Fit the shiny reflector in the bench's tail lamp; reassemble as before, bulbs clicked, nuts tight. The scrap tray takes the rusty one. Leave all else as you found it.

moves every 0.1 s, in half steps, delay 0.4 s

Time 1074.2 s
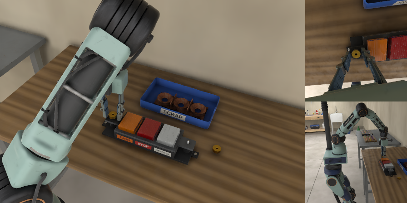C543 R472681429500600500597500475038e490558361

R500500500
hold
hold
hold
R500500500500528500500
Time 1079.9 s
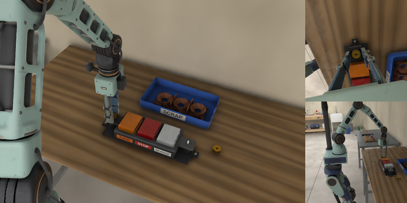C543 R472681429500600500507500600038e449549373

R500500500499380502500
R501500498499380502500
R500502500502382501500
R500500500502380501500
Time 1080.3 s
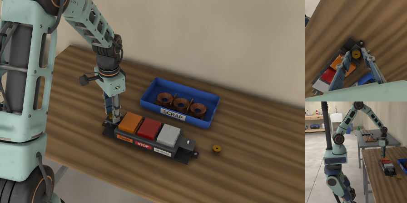C543 R472681429501600500426500567038e456548370

R500500500500380500500
R500500500500380500500
R500500500502380501500
R500500500502382501500
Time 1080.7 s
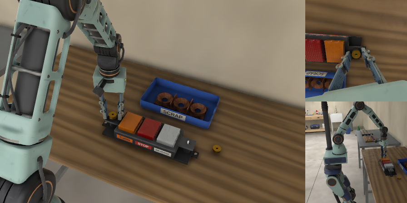C543 R472681429500600500401500485038e463549368

R500500500502380501500
R500500500502382501500
R501500498502382499500
R501500498501380498500
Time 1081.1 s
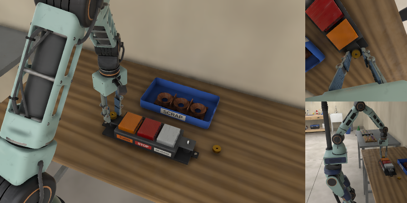C543 R472681429500600500450500413038e471550366

R500500500500380500500
R499500502502384501500
R500500500502400501500
R501500498502418501500
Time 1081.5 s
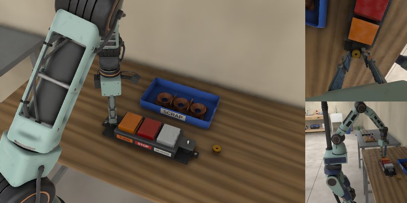C543 R472681429500600500526500403038e477552364

R500500500500454500500
hold
R500500500500498500500
hold
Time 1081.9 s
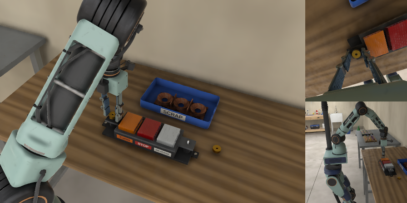C543 R472681429500600500592500461038e487556362

hold
R500500500500502500462
hold
hold
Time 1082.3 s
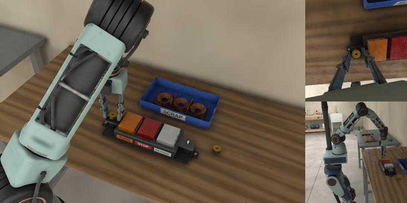C543 R472681429500600500597500475038e488557361

hold
hold
hold
R500500500500508500500
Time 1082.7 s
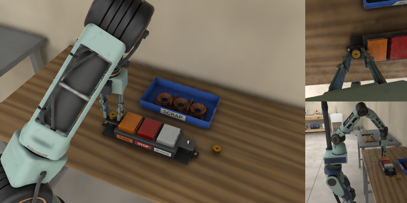C543 R472681429500600500597500474028e488557361

R500500500500548500500
R500500500498594499500
R500502500498616501500
R500502500498620501500
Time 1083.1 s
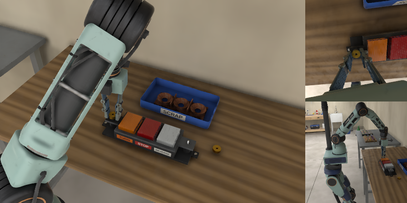C543 R472681429500600500596500473026e488556361

R500502500498618499500
R500502500498620499500
R500502500496620499500
R500502500496618501500
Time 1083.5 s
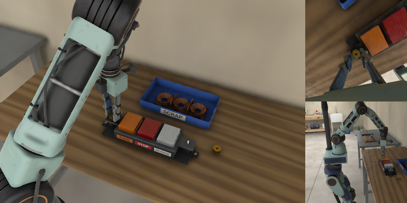C543 R472681429499600500558501418026e480553363

R500502500496618501500
R500502500498620499500
R500502500498618499500
R500502500498620501500
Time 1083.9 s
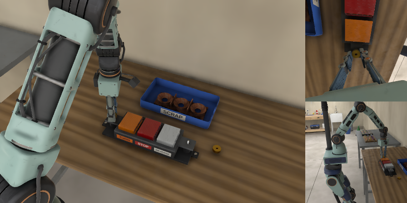C543 R472681429500600501483501401026e473550365

R498502499498620501500
R498502499498618499500
R498502499498620499500
R498502499498620499500
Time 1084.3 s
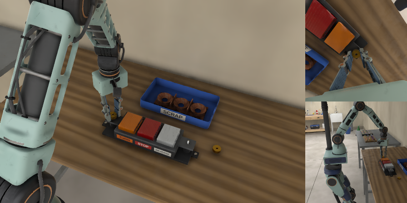C543 R472681429500600501408500461026e463549368

R498502499498618499500
R498502499498618499500
R498502499498620499500
R498502499500620500500
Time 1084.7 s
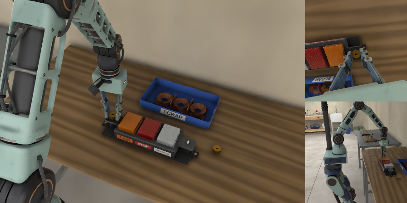C543 R472681429500600501407500538026e457548370

R498502499500618500500
R498502499500620500500
R498500499500620500500
R498500499498620499500
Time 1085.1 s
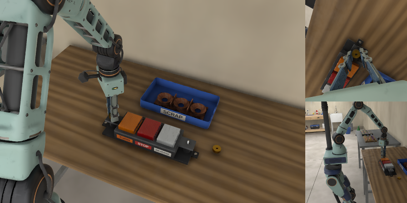C543 R472681429500600500482500598026e448549372

R498500499498618499500
R498500499500620500500
R500500500500620500500
R500500500500616500500
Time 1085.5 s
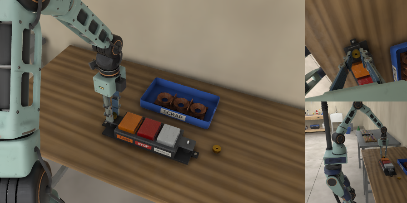C543 R472681429500600500565500576026e440550375

R500500500500600500500
R500500500498580499500
R500500500498546499500
R500500500501518498500
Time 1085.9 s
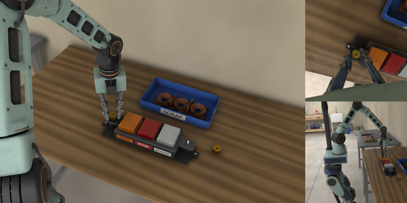C543 R471681429500600500600500497026e432553377

hold
hold
R500500500498498499512
hold
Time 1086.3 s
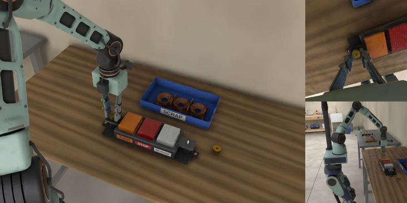C543 R471681429499600500587501451026e429555379

R500500500500500500500
hold
R500500500500492500500
R500500500500450500500
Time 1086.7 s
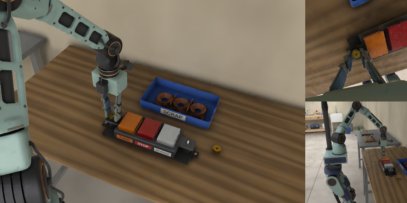C543 R471681429500600500587500450031e428555379

R500500500500406500500
R502500501500386500500
R500500500499380502500
R500500500499380502500
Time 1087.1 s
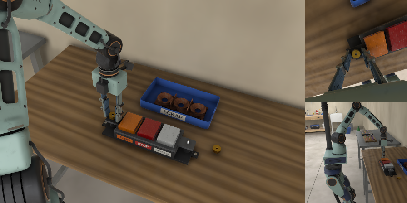C543 R471681429500600500590500456038e430554378

R500500500500382500500
R500500500500380500500
R500500500499380502500
R500500500501382502500
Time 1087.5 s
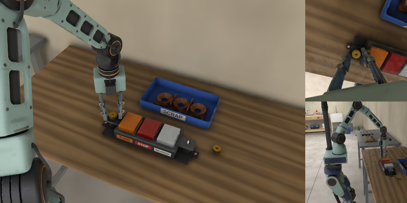C543 R471681429500600500592500538038e438551376

R500500500502380501500
R500500500500380500500
R500500500500380500500
R500500500499380502500
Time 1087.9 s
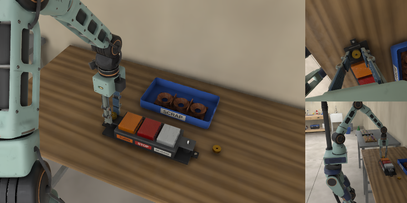C543 R472681429500600500539500592038e444550374

R500500500500378500500
R500500500500380500500
R500500500500382500500
R500500500501382502500
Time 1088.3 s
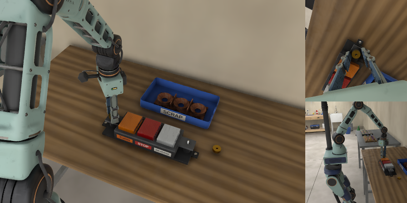C543 R472681429500600500443500582038e453549371

R500500500501382502500
R501500498500380500500
R500500500501380498500
R500500500502382501500
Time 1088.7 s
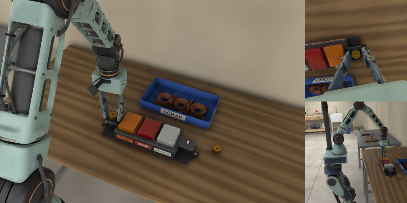C543 R472681429501600500401501517038e459549370

R500500500502380501500
R501500498500380500500
R498500499500382500500
R499500502502380501500
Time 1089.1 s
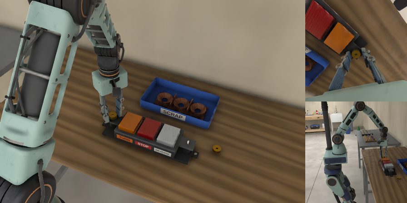C543 R472681429501600500424500434038e466549367

R502500501502382501500
R501500498502382501500
R500500500502382501500e532514491
R500500500502398499500
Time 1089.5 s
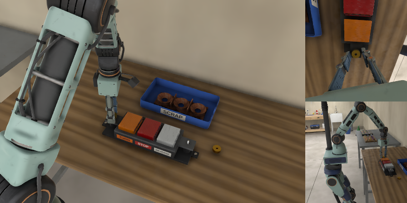C543 R472681429500600500515500401038e477552365

R500500500502420499500
R500500500500454500500
hold
R500500500500498500500
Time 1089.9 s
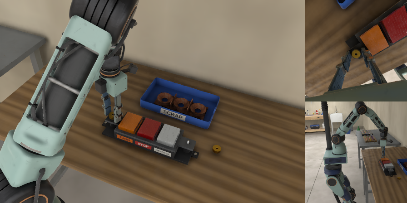C543 R472681429500600500585500448038e484555362

hold
R500500500500500500462
hold
hold
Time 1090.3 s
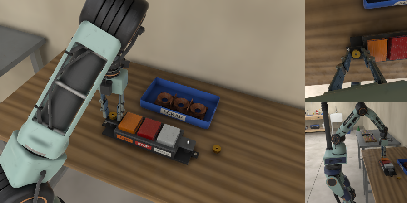C543 R472681429500600500597500474038e486556362

hold
hold
hold
R500500500500510500500
